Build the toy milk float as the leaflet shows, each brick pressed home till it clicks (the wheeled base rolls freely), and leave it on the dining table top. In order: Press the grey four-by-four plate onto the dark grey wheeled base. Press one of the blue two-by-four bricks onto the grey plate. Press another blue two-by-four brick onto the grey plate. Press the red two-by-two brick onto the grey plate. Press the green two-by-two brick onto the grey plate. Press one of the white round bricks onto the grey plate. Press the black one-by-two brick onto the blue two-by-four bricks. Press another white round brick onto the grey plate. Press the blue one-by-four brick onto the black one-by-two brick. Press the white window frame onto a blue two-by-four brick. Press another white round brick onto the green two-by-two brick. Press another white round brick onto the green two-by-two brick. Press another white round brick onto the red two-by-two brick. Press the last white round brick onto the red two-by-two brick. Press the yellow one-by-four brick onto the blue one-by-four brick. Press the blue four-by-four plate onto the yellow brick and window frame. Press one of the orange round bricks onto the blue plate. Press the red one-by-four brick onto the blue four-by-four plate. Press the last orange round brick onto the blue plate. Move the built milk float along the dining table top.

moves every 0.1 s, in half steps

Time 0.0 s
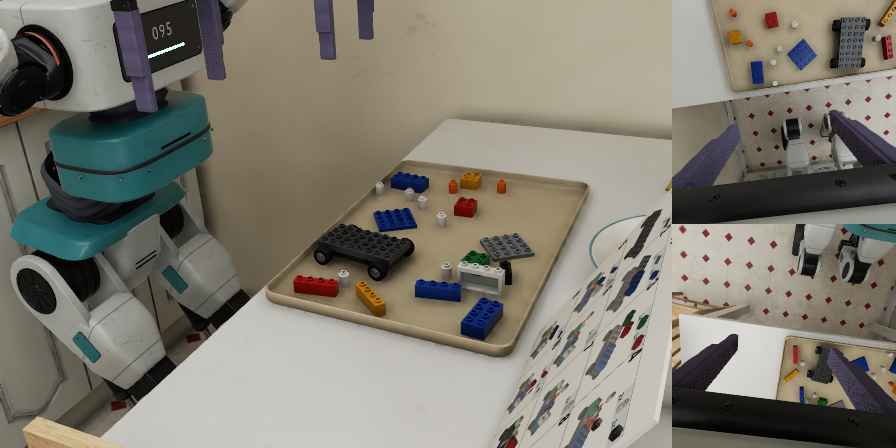C527 R448568474500600500546500589128e378516451 L500576552500600500454500411128e492521625

hold
B505500501
B516500504
B531500507
B544500510
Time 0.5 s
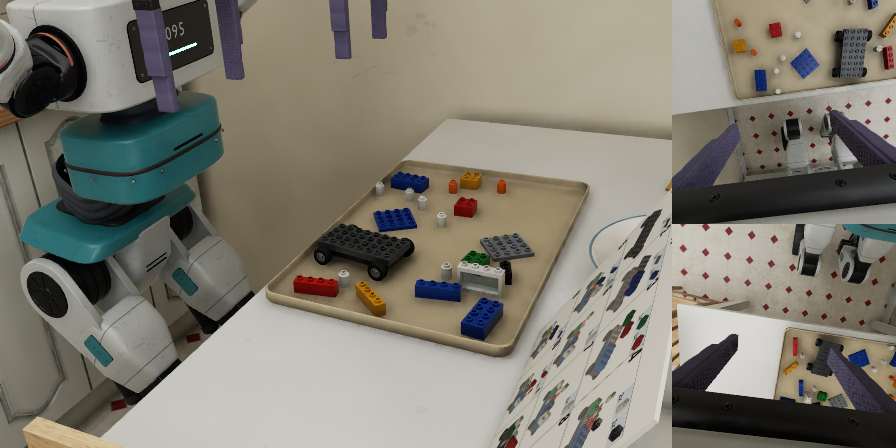C527 R457568470500600500545500589128e385516447 L509576549500600500455500411128e498521623

B553501512
B556501513
B554501513
B547500511
B536500509
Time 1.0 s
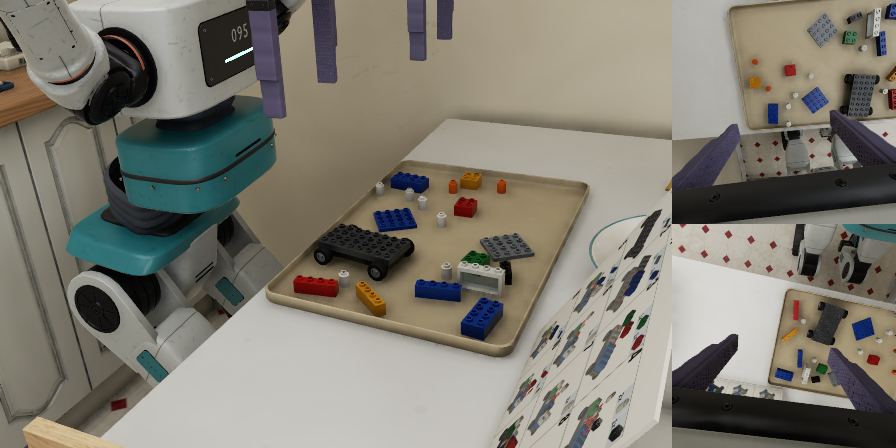C527 R486568461500600500541500591128e417516434 L534576542500600500459500409128e521521615

B521500505
hold
hold
hold
hold
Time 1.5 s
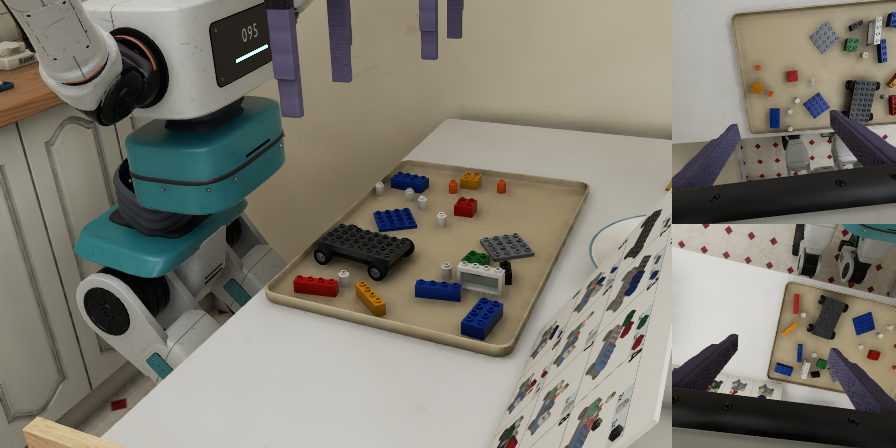C527 R491568460500600500540500592128e423516432 L538576541500600500460500408128e525521614

hold
hold
hold
hold
R504502500500504500500
R507504499498510499500
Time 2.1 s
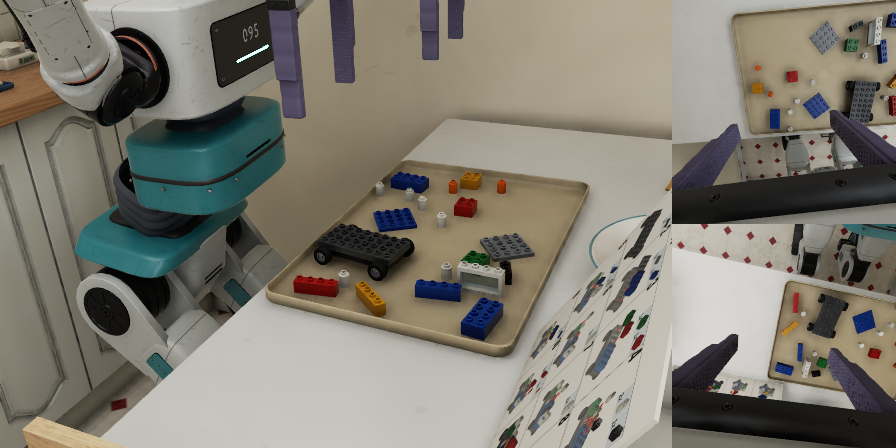C527 R492568460500600500541500591128e423516432 L538576541500600500460500408128e526521614

R513508498497516501500e514502499
R519510499497522501500e523506499
R523512499497528501500e525506500
R526514498496532500500e529506502
R531518501496536498500e531508501
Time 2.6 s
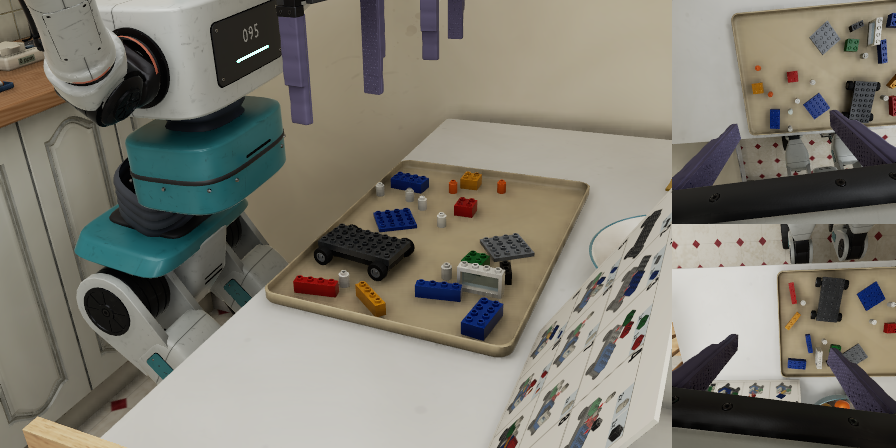C527 R498572459499600496564503577128e430517432 L538576541500600500460500408128e526521614

R536522501495542497500e537512500
R538526502495546497500e541514500
R541528504495550497500e544516503
R545532506496552495500e546520503
R547536510497554494500e548524504
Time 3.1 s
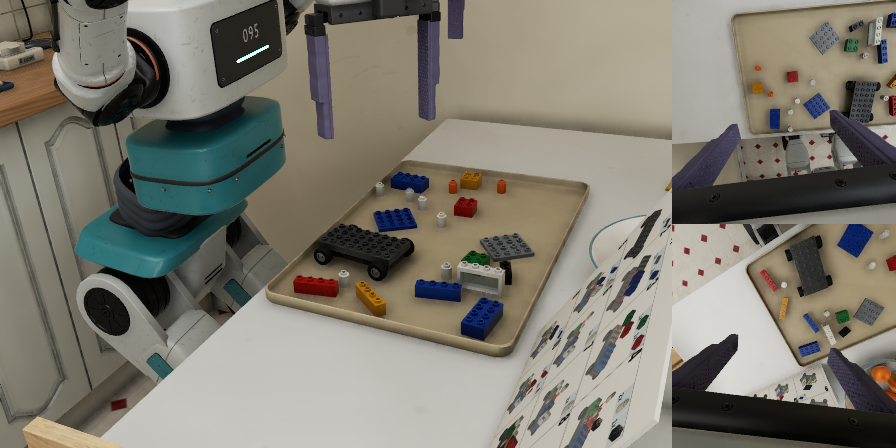C527 R509580461499600492592504539128e442521433 L539576541500600500460500408128e526521614

R548538513497558494500e548526504
R546542516498560495500e550530505
R547544519499560493500e550534505
R546548521499562493500e549538506
R544550524499562493500e546542507
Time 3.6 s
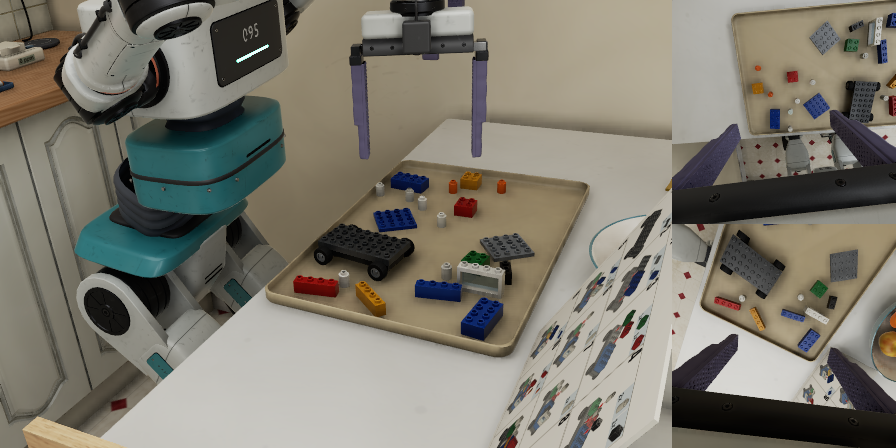C527 R521591465499600491599499487128e456530435 L538576541500600500460500408128e526521614

R543550526502562492500e544544508
R540550527502562492500e541544509
R536552529504560493500e539548508
R533552532503556495500e535546510
R529550530505554496500e531546510
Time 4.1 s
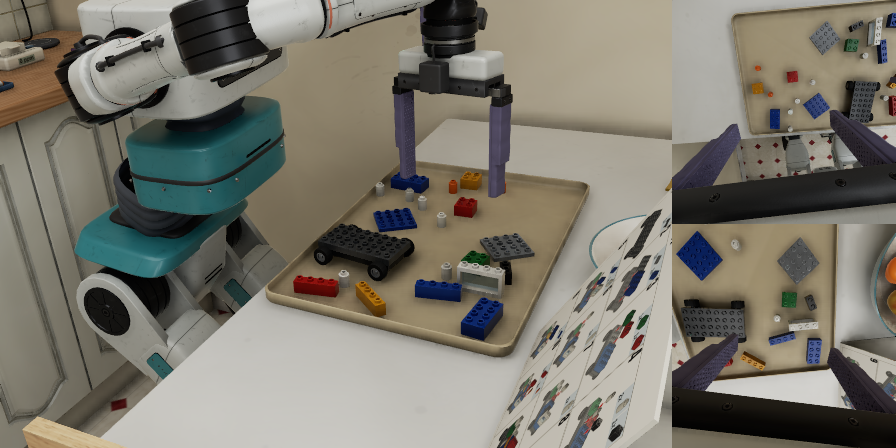C527 R533606474500600493572495430128e468543438 L539576541500600500460500408128e526521614

R526546528505552496500e526544510
R521544528505550496500e524538511
R519540528504546497500e521536512
R517536527505540498500e519538511
R514534521505534498500e516534509
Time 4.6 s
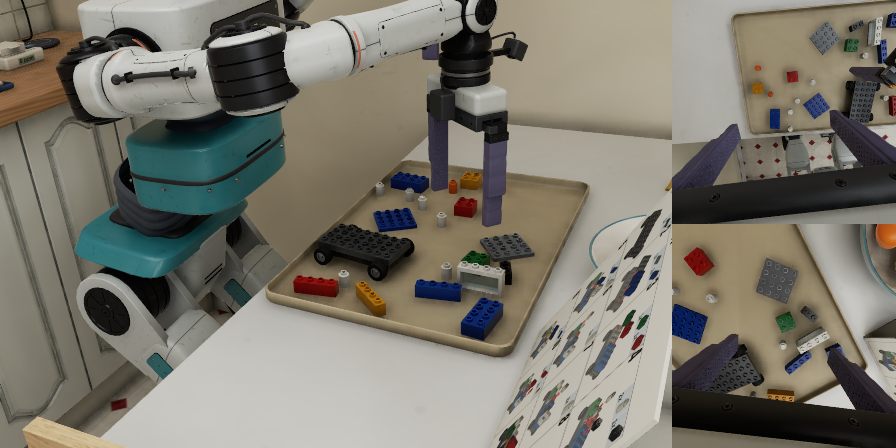C527 R538618481500600498535498406128e475554441 L539576541500600500460500408128e526521614

R510528519503528499500e513526509
R507522516503524499500e511520508
R505516512503518499500e504516502
R503512506503512499500e505512503
R502506505500506500500e500508500
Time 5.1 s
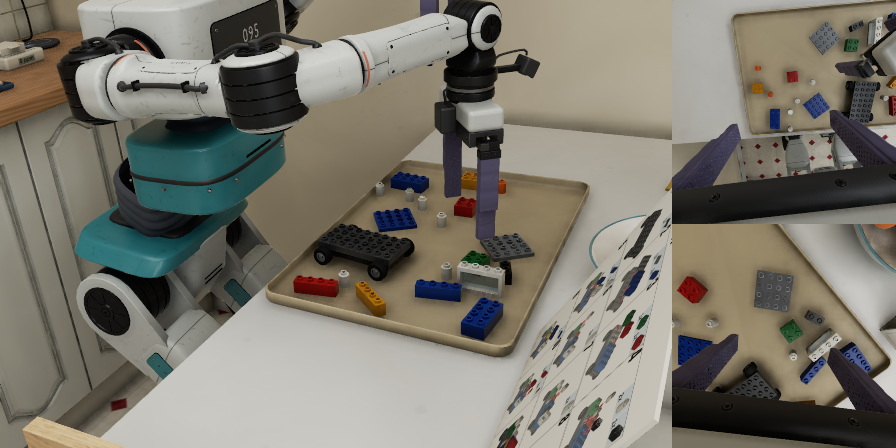C527 R540623485500600500517500402128e477559443 L538576541500600500460500408128e526521614

Re500504500
R500500500
hold
hold
R514506508500500500479 L495522504500502500491
R532516520501500498460 L492548510500502500464
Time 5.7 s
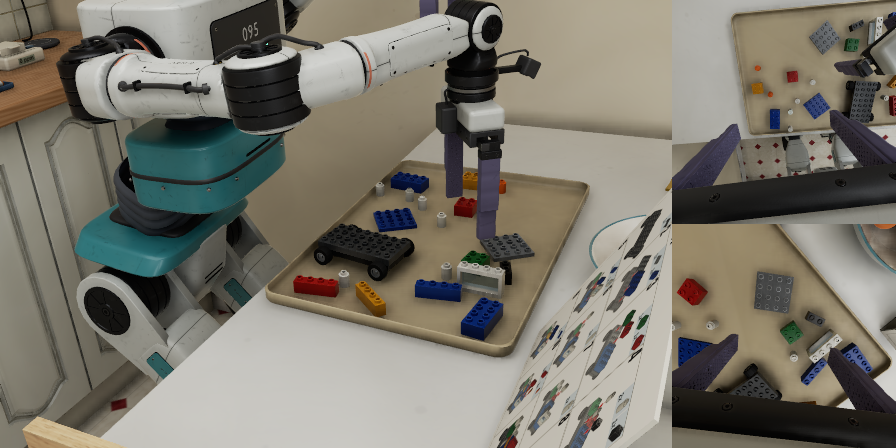C527 R540623485500600500517500401128e478560444 L538576541500600500460500409128e526522615

R556528535500500500460 L488574518500504500500
R572532544500500500460 L481590526500508500460
R561532538500500500467 L475598534500510500460e507536541
R541526525 L470598538500510500460e505534541
R521512512499500497500 L468596537500510500460e507538538
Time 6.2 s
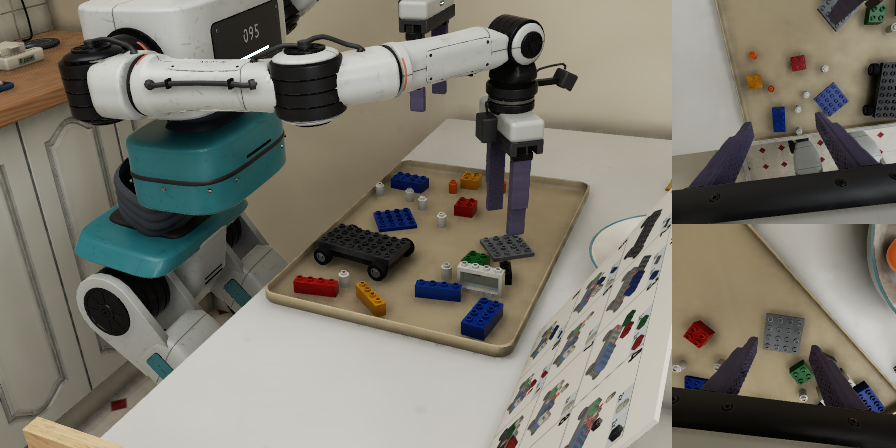C527 R556631495499600500516501401074e488565462 L532602549500600500453500412088e529531624

L470596538499510502460e507540533
L472596535499510502466e508540527
R500500500 L476592530500508500500
L484578521500506500500
L489556512
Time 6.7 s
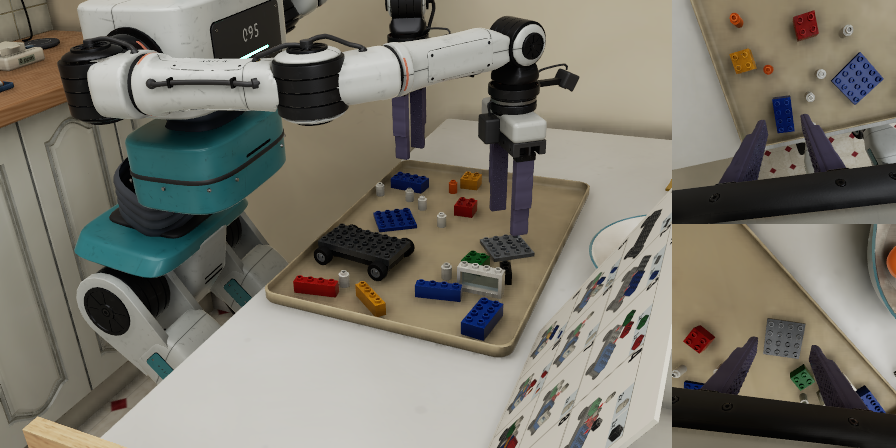C527 R557631495500600500517500401074e489565463 L525628558500600500446500416048e532542630

L494530506
hold
hold
hold
hold
hold
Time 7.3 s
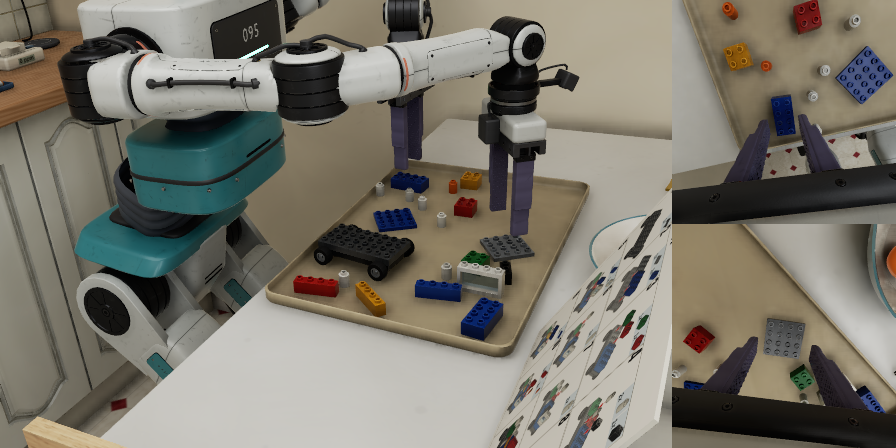C527 R557631495500600500517500401074e489565463 L525632558500600500445500416041e532544631

hold
R500536500
R500568500
R500558500
R500528500
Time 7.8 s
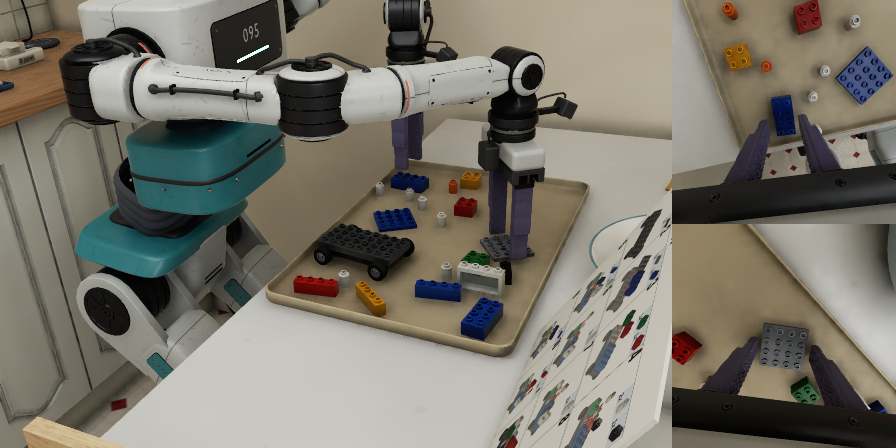C527 R557642495500600500516500401074e489570463 L525632558500600500445500416041e532544631

R499510502
hold
hold
R501500498500500500476
hold
hold
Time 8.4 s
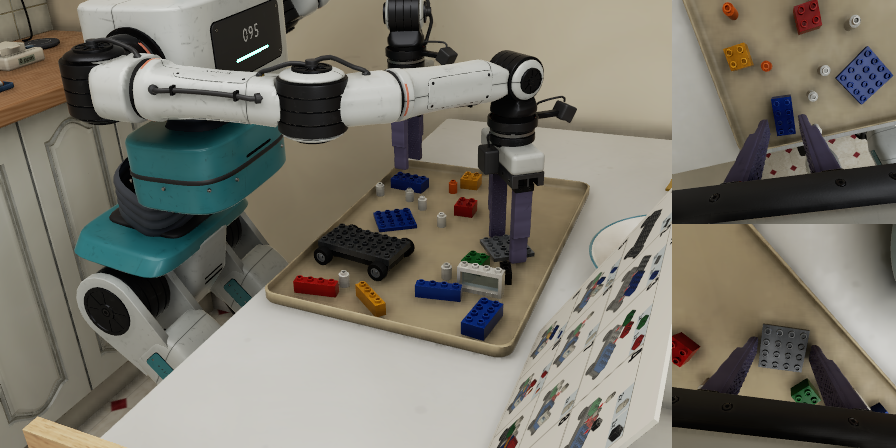C527 R557643495500600500516500401074e489571463 L525632558500600500445500416041e532544630

hold
hold
hold
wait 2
R500482500
R497462501500502500500
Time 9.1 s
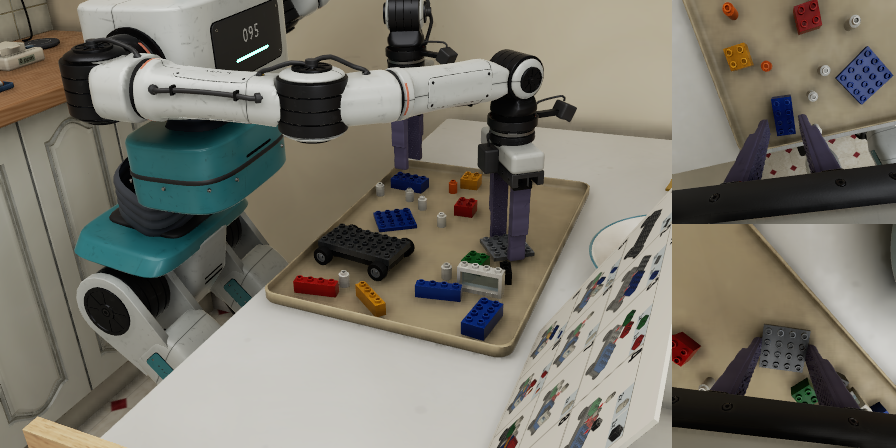C527 R557642495500600500517500401063e489570463 L525632558500600500445500416041e532544630

R480440503500508500500
R458432502500516500500
R426454503502526501500
R399486506501536503500
R385500505501540503500
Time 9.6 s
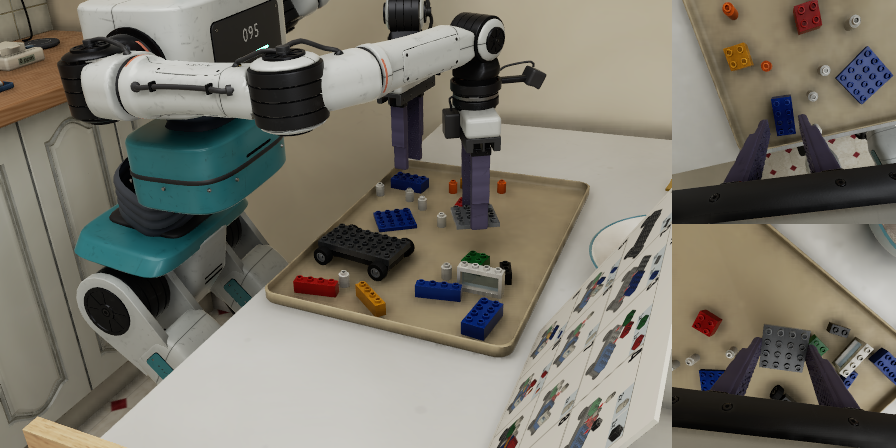C527 R541629496501600500497500400063e482563449 L525632558500600500445500416041e532544631

R382502508501542503500
R382502508501542503500
R383502506500542504500e459490455
R384502507500542504500
R389506507501538503500
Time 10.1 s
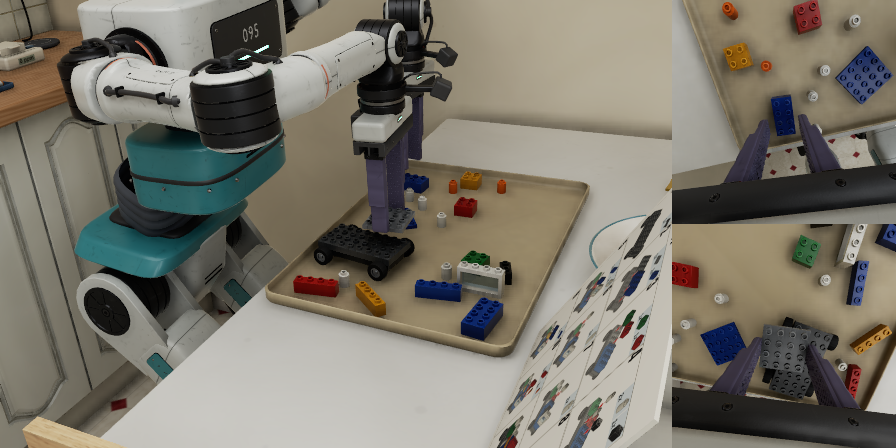C527 R509629498501600500458500409063e469561434 L525632558500600500445500416041e532544631

R415514506501530503500
R443520505503520504500
R471514502501510503500
hold
R500502500499500502500
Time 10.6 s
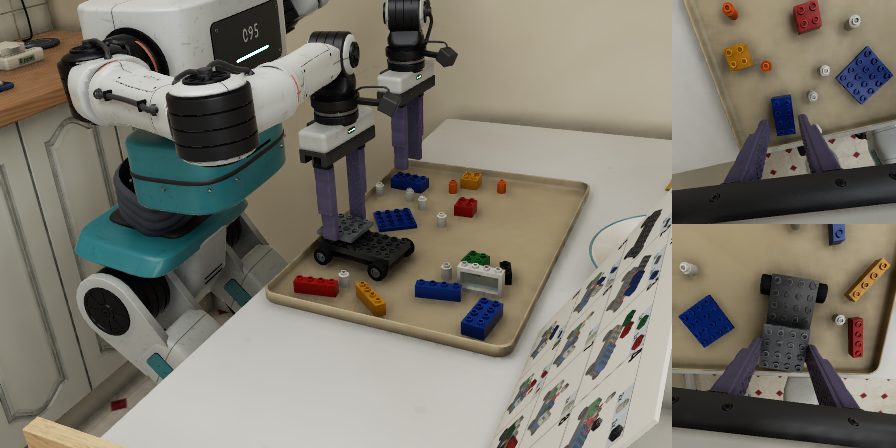C527 R495632499501600500444501417063e465563430 L525632558500600500445500416041e532544631

hold
hold
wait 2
R501502498
R499504497500502500500
R499506497
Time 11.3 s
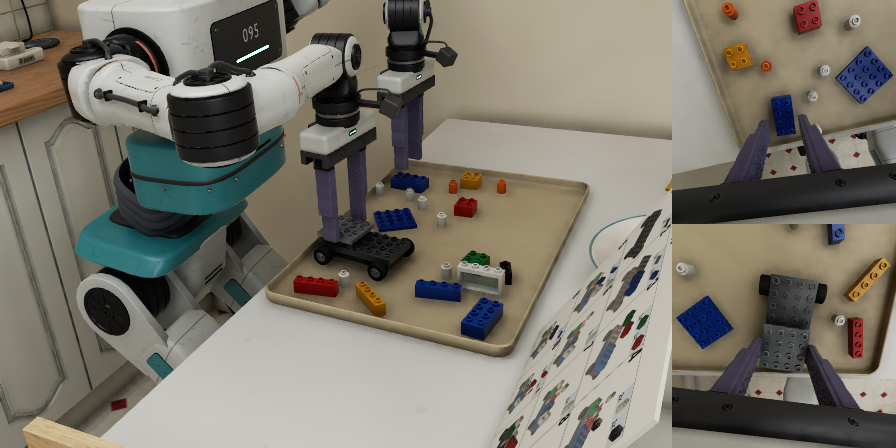C527 R495633499500600500443500418063e465563430 L525632558500600500445500416041e532544631

R501506498
R500508500
R500510500
hold
hold
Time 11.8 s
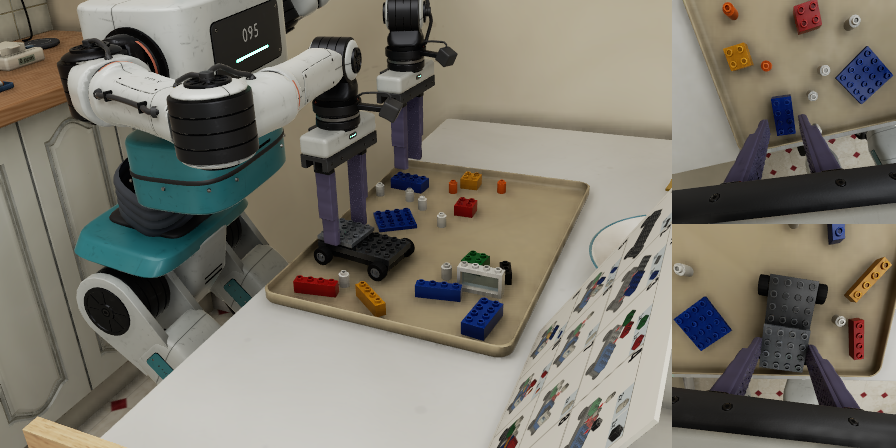C527 R495634498500600500443500418063e465564430 L525632558500600500445500416041e532544631

R500504500
R500500500500500500510
R500500500500500500508
hold
hold
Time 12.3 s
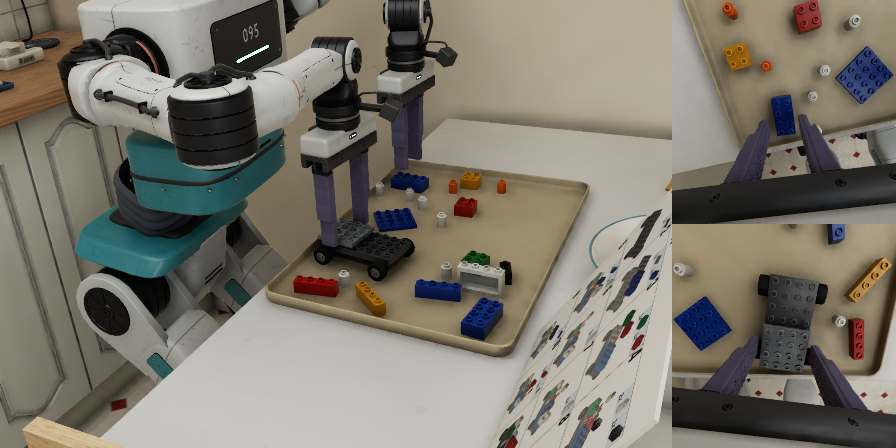C527 R495634498500600500443500418071e465564430 L525632558500600500445500416041e532544631

R500498500
R499488502
R500480500
R500486500
hold
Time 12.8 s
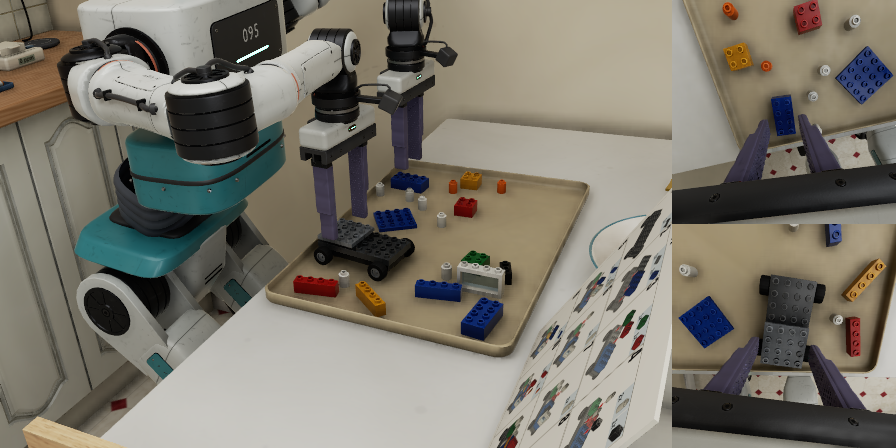C527 R495631498500600500443500418071e465562430 L525632558500600500445500416041e532544631

hold
R500500500500500500467
hold
hold
hold
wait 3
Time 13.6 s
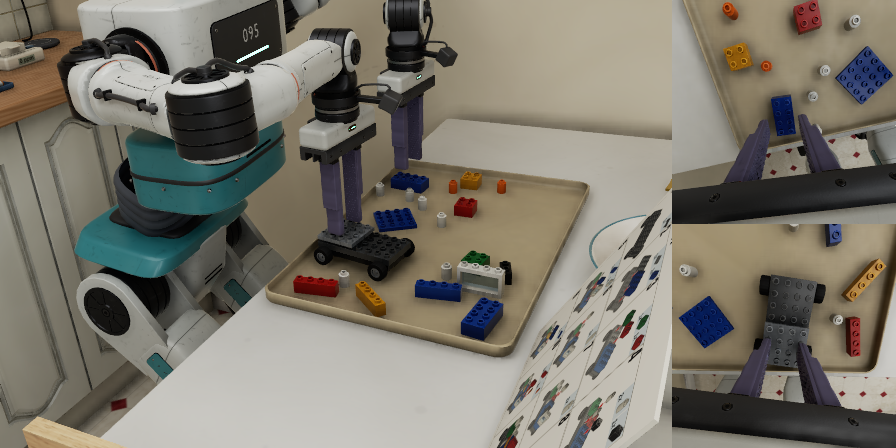C527 R495631498500600500443500418038e465562430 L525632558500600500445500416041e532544631

R500504500
R500510500
R500516500
R500520500
R500530500
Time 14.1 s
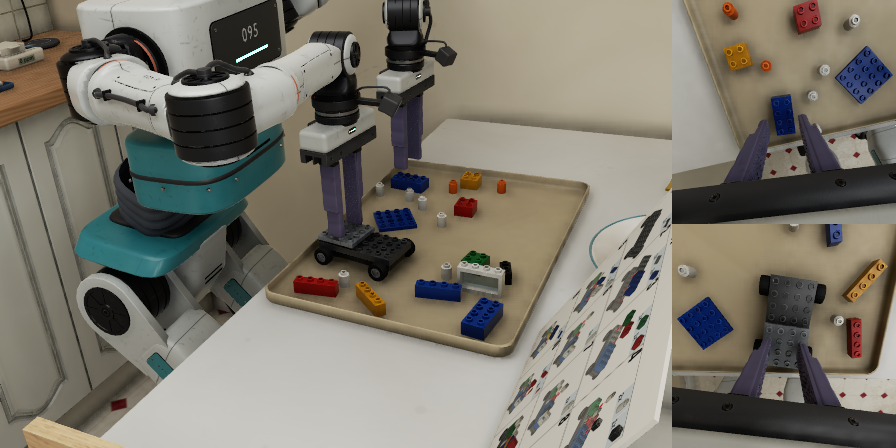C527 R495632498501600500443500418038e465563430 L524632559500600500445500416041e532544630

R499538502
R497544501
R497546501
R497548501
hold
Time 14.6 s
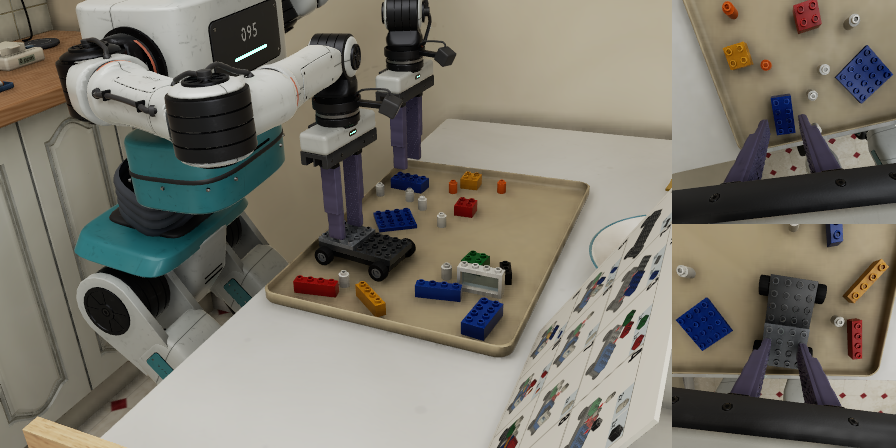C527 R496633498501600499443500418038e465564430 L524632559500600500445500416041e532544630

R503502499 L503502499
hold
hold
hold
hold
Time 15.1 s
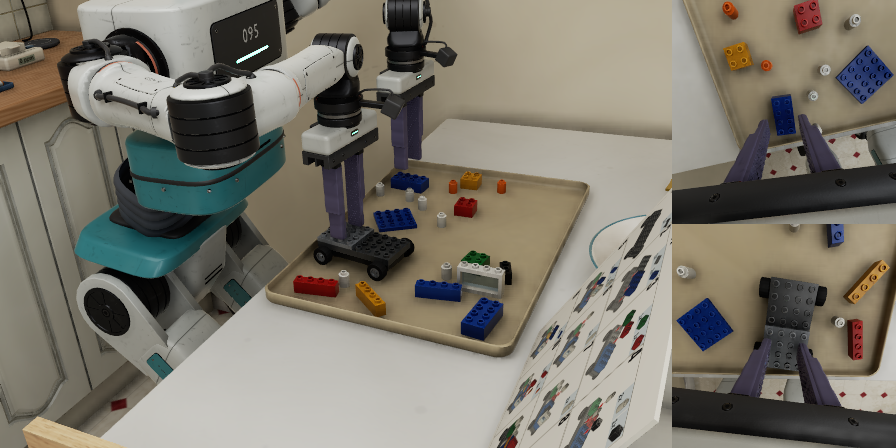C527 R496633498500600500443500418038e465564430 L525632559500600500445500416041e532544631

hold
hold
hold
hold
R500500500 L501532498
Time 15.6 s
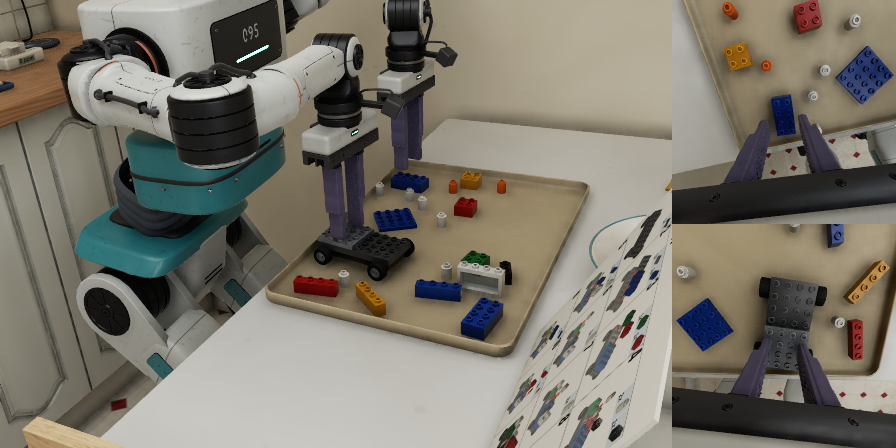C527 R496633498500600500443500418038e465564430 L525633558500600500445500416041e532544631

R500498500 L502558496
R501498498 L501550498
L500526500
L500510500
hold
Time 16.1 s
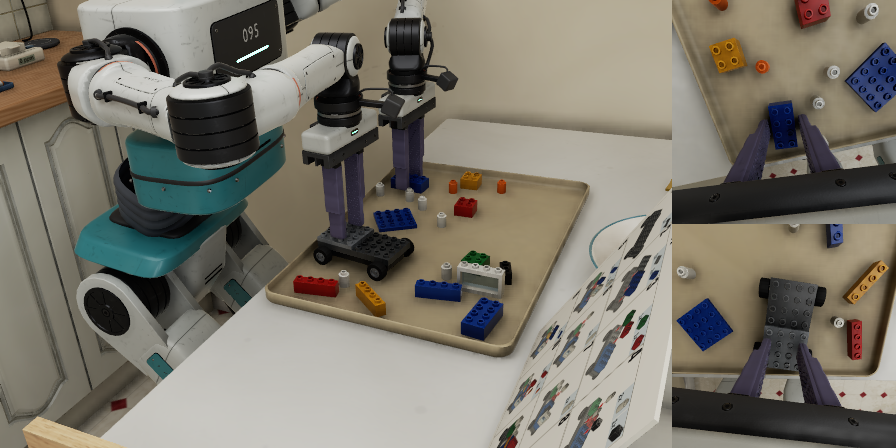C527 R496633498500600500443500418038e465563430 L525642558500600500445500416041e534548628

hold
L500500500500502500477
hold
hold
hold
hold
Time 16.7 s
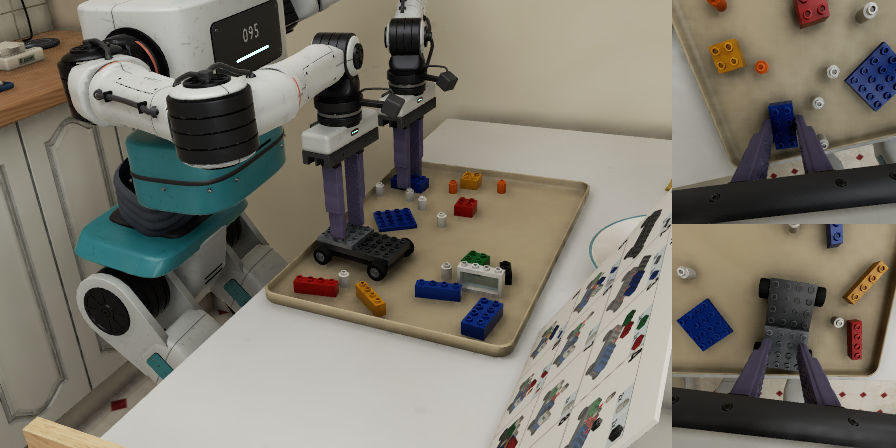C527 R496633498500600500443500418038e465563430 L525642558500600500445500417031e534548628

hold
hold
hold
R507484492500500500503 L500484500
R515470481500500500512 L499462497500502500500
R536478458 L496436482500512500500e493464492
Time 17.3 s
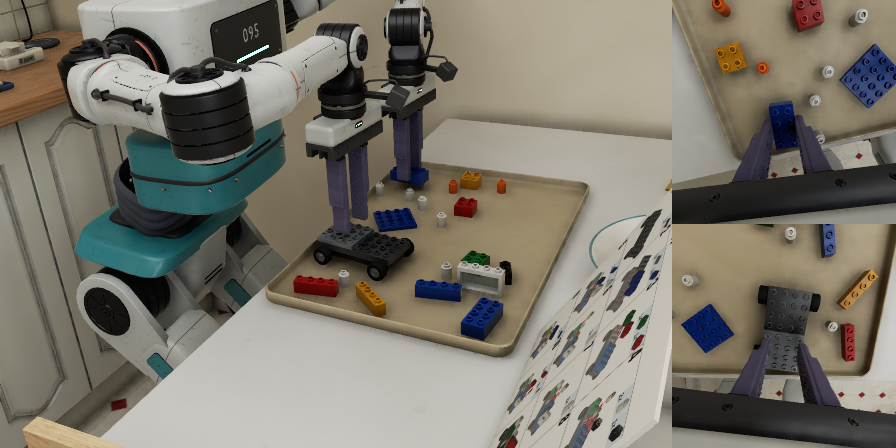C527 R499629495500600500443500418038e464562429 L525636558500600500443500418030e534547629

R556494435500498500523 L493422462500524500500e496454470
R566502422 L489448437500538500500
R568502418498500499511 L484484416502552501500
R570500418498500499500 L483500402500562500500
R570500418 L482500396498568499500
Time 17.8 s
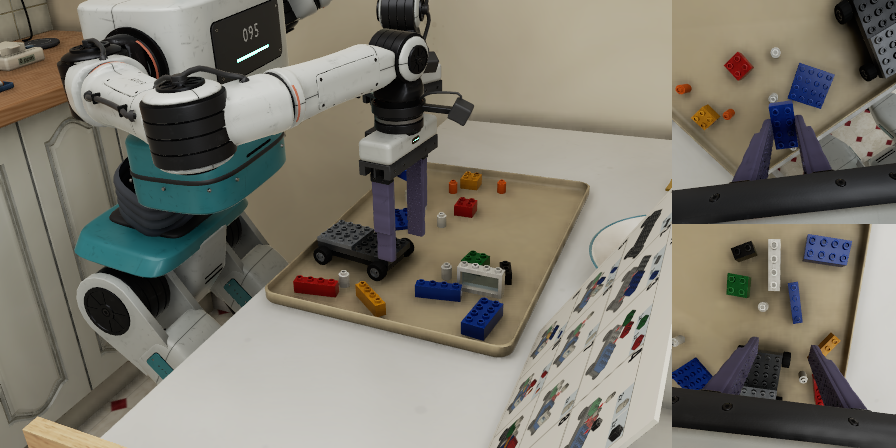C527 R517629473500600500444500417072e459563426 L521627536500600501412500452030e537540610

R569500419501498498500 L481500394498568499500e508508395
R569500419 L481502394497568501500e499508394
R569502419498498499500 L482502392497570501500e492514398
R567506423496498498503 L482500392498568499500e486520401
R551514441 L481500394498568499500e479524404
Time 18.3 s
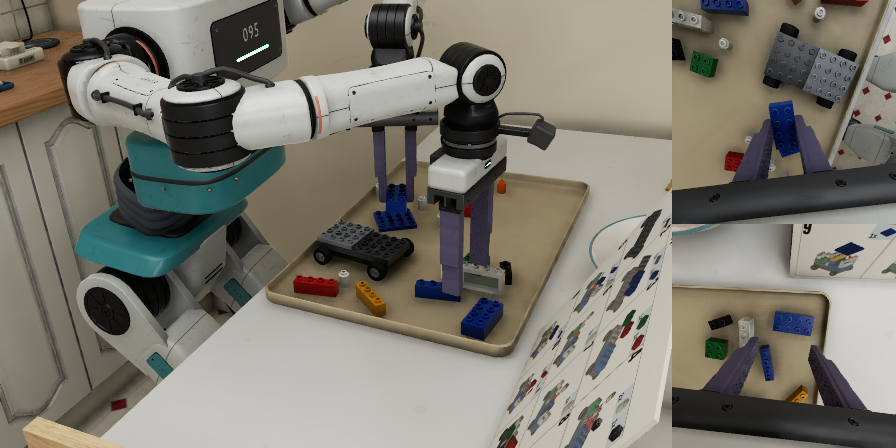C527 R534629453499600500445500416072e463564429 L516627510500600501400500510030e536544580

R533520461 L483502397498566499500e474524410
R520514481 L486510413498556499500e472522423
L488516430496544498500
L495520454496530498500
L499522477498516499500
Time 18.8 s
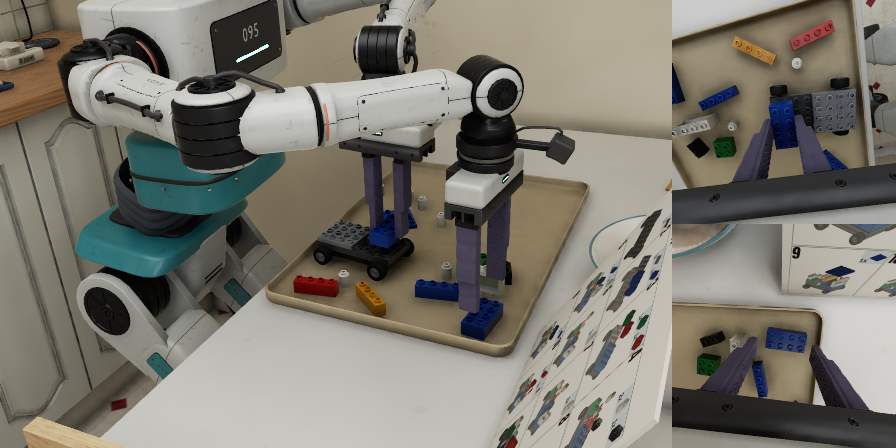C527 R539632448500600500445500416075e466565430 L512630488500600500417500556030e529550560

L502516492
L501506498
hold
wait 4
L500502500
L500504500
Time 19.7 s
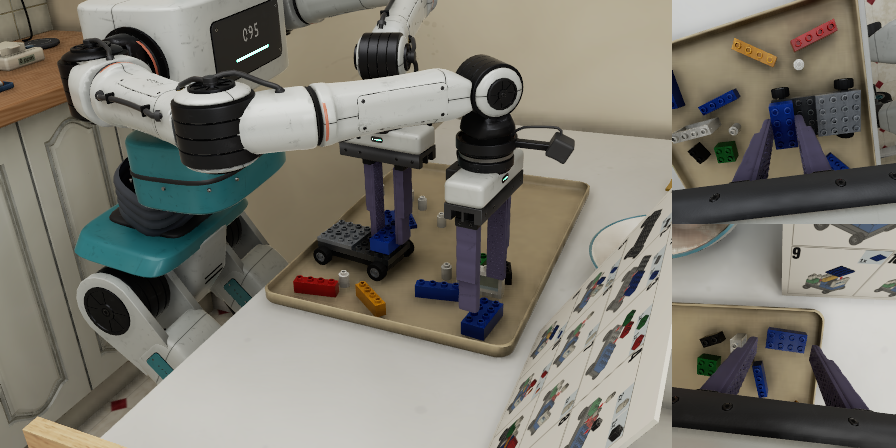C527 R539632448501600499445500416075e465565430 L512632487500600500418500557030e528552559

L497504501
L497504501
L500508500
L500512500
hold
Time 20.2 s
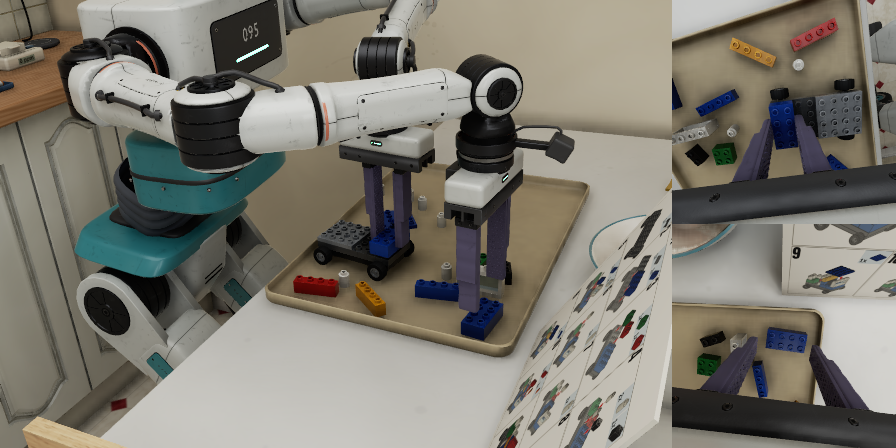C527 R539632448501600499445500416075e465565430 L512633487500600500418500557030e529552559

L500508500
hold
hold
hold
L500512500
